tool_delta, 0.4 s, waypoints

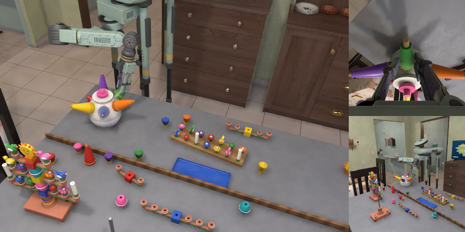R -235 923 1257, -23 96 -17, 63 2 -77, 36. Base. Camera 1085, 2 66 75, 100 -3 0

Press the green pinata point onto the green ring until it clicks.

R501500500500500500497 B500500500
